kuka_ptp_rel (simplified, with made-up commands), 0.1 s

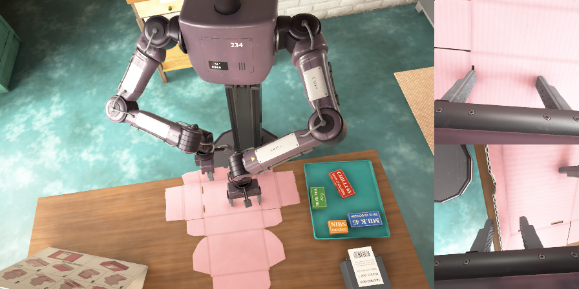R joints 50 33 -78 111 -83 -45 55, 375 -73 53, 20 5 -98, 95 24 21, 40. L joints 78 20 -112 89 -62 -21 -6, 463 74 16, 17 5 -98, 26 -97 0, 95. Torso joints 850. Base. Camera 836 173 1207, -45 -18 -88, -15 98 -12

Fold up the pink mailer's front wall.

R: PTP_REL {A1 -0.11, A2 0.22, A3 0.01, A4 0.28, A5 0.22, A6 -0.18, A7 -0.03}
R: GRIP(0.0)
L: GRIP(95.0)
